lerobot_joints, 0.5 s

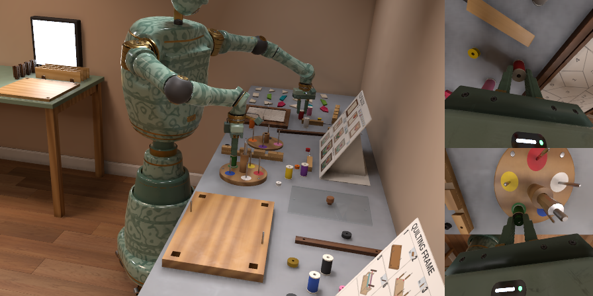R joints 89 25 -103 105 105 -92 73, 421 -79 83, 0 -1 -100, 60 -80 1, 18. L joints 75 80 -100 53 127 -75 -60, 349 699 45, -1 0 -100, -77 -63 1, 25. Torso joints 334. Base. Camera 1284 -1523 778, -50 78 -38, 83 56 6
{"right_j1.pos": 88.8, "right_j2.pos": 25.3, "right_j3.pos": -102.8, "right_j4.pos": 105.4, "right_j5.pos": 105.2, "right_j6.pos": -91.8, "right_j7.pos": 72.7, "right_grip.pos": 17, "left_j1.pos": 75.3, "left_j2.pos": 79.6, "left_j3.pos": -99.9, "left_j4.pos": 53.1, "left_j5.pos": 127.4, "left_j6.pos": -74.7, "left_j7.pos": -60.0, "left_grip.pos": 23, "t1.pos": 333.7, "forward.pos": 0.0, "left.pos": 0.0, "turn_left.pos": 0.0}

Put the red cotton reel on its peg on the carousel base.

{"right_j1.pos": 88.8, "right_j2.pos": 25.4, "right_j3.pos": -102.9, "right_j4.pos": 105.4, "right_j5.pos": 105.2, "right_j6.pos": -91.8, "right_j7.pos": 72.6, "right_grip.pos": 30, "left_j1.pos": 75.2, "left_j2.pos": 79.6, "left_j3.pos": -99.9, "left_j4.pos": 52.9, "left_j5.pos": 127.5, "left_j6.pos": -74.7, "left_j7.pos": -60.1, "left_grip.pos": 19, "t1.pos": 333.6, "forward.pos": 0.0, "left.pos": 0.0, "turn_left.pos": 0.0}
